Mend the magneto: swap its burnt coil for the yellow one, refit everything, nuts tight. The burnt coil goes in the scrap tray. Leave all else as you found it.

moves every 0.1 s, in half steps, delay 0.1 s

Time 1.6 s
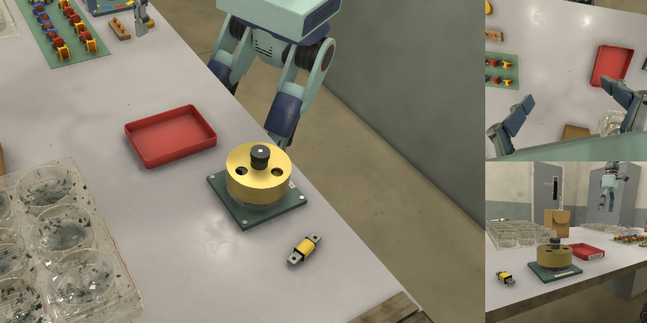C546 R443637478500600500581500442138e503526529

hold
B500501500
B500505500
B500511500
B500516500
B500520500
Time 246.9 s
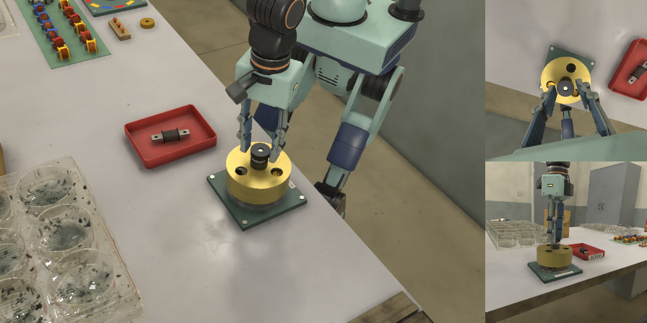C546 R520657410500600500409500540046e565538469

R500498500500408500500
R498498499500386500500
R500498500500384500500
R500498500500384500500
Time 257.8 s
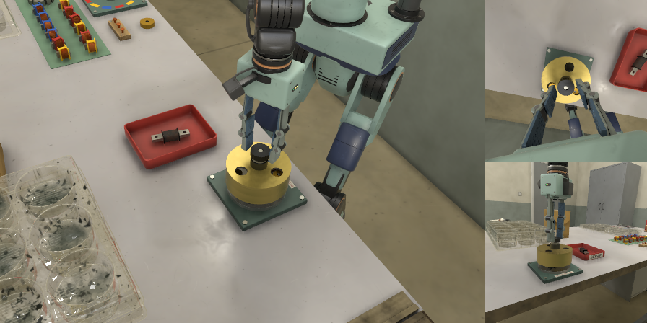C546 R521656410500600500409500542046e522542487

R498500499500458500500
hold
hold
hold
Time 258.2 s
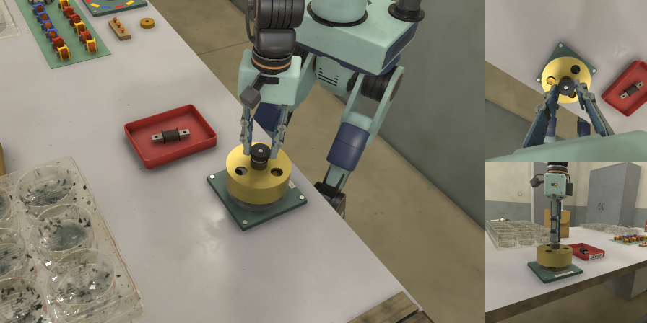C546 R521656410500600500401500514036e517545488

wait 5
R500502500
hold
hold
R499502502500548500500
R499502502500598500500
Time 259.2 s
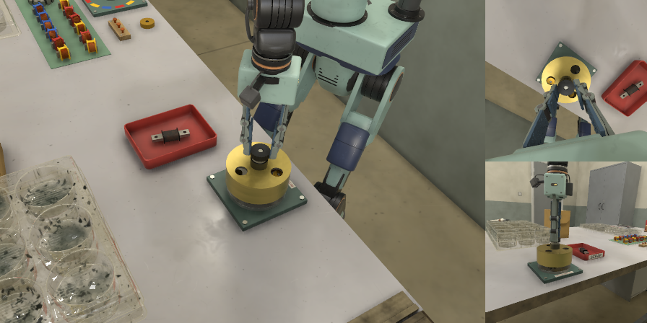C546 R521656410500600500402500519036e517545488

R499504502500614500500
R499504502500614500500
R499502502500616500500
R499502502499616502500
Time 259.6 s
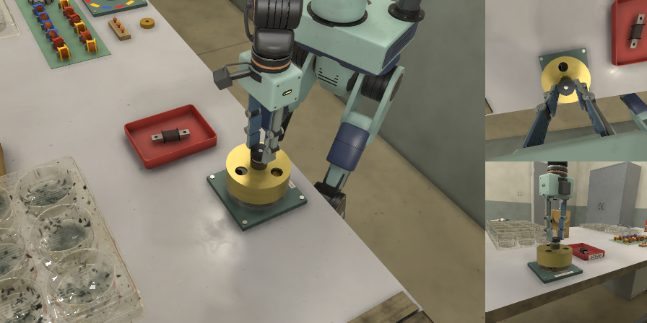C546 R521656410500600500450500586036e524541485

R499502502499616502500
R499502502500614500500
R499502502500616500500
R499502502500618500500
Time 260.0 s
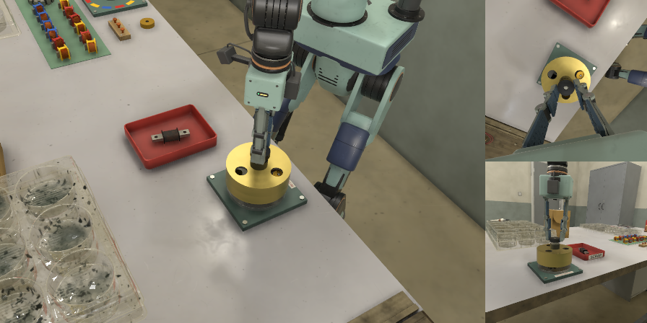C546 R521656410500600500534500594036e531538483

R499502502500614500500
R499502502499614502500
R499502502499616502500
R499502502500616500500
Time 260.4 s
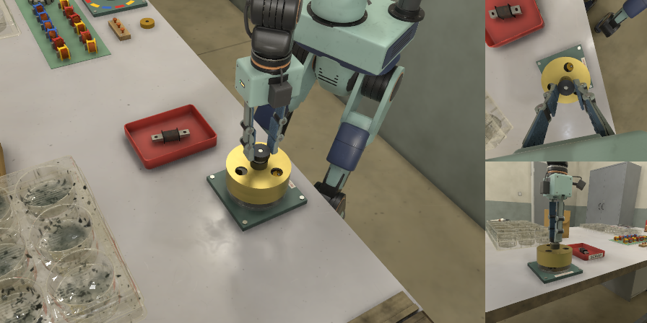C546 R521656410500600499594500534036e538537481

R499502502500616500500
R499502502502616501500
R499502502502616501500
R499502502500616500500
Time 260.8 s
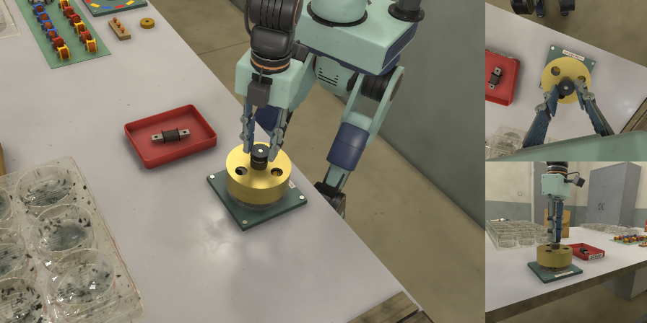C546 R521656410500600500581500441036e545536478

R499502502500616500500
R499502502500618500500
R499502502500616500500
R499502502500616500500
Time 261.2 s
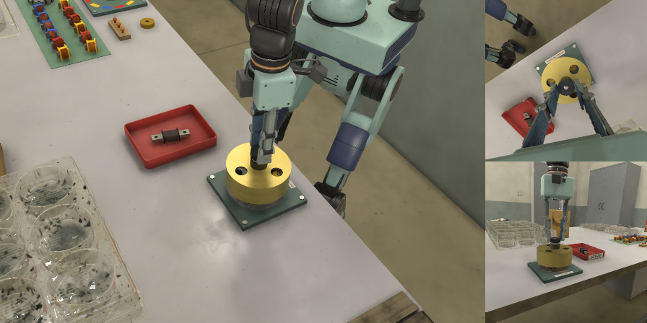C546 R521656410500600500505500400036e551536475

R499502502500614500500
R499504502500616500500
R499504502500618500500
R499504502502616501500
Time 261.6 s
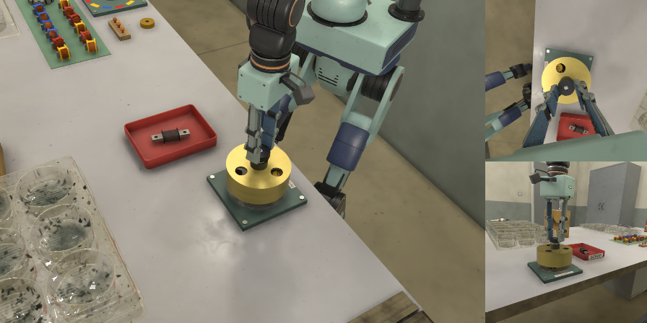C546 R521656410500600499427500431036e557536473

R500504500502616501500
R500504500500616500500
R500504500500616500500
R500504500502608501500
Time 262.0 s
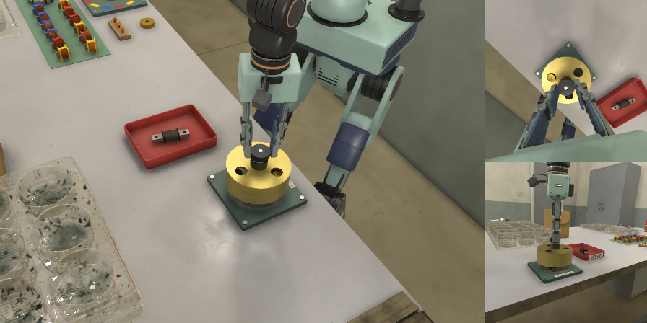C546 R521656410500600499400500501036e562537471

R500504500502566501500
R500502500500524500500
hold
hold
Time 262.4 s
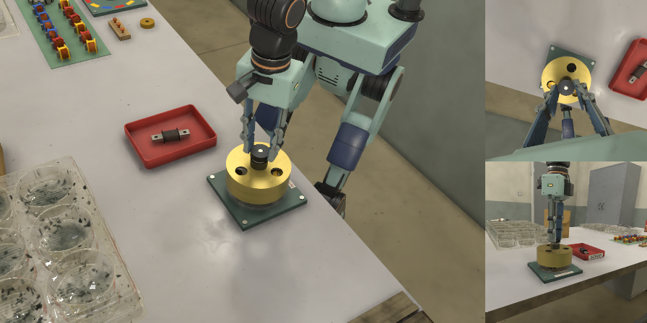C546 R521657410500600499409500541036e566538469

R499502502500498500510
hold
hold
R501500498500500500500
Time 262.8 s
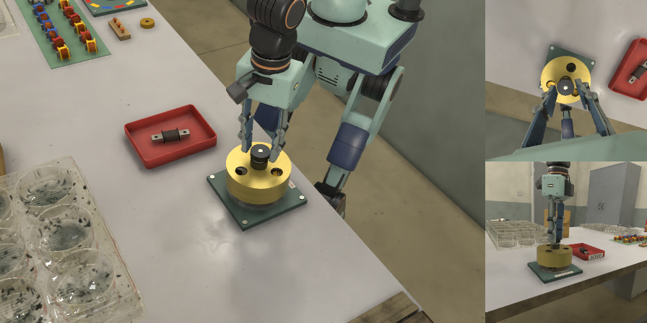C546 R521657410500600500409500541046e566538469

R501500498500474500500
R500500500500428500500
R498498499500396500500
R498498499500386500500
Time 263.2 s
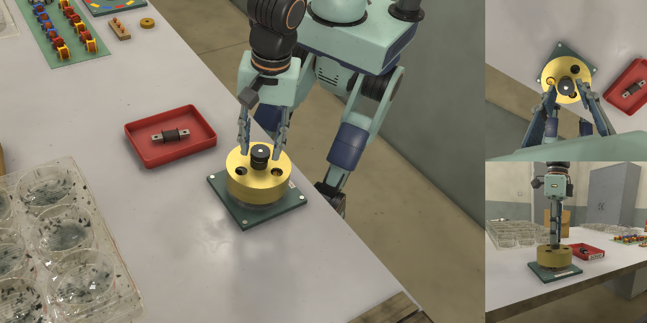C546 R521657410500600500400500507046e564538469

R501500498500382500500
R500500500500384500500
R500498500500384500500
R500498500501384498500
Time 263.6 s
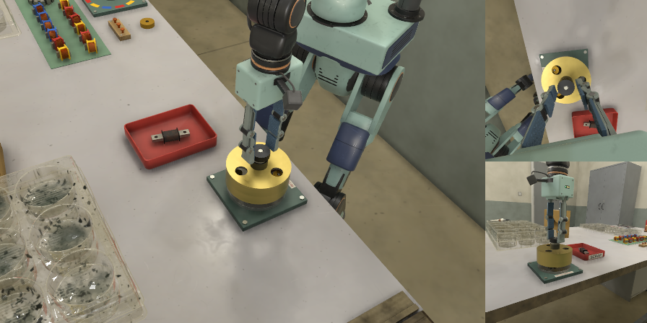C546 R521657410499600500439499421046e556536473

R500500500501384498500
R500502500500384500500
R502500501500384500500
R500500500500384500500
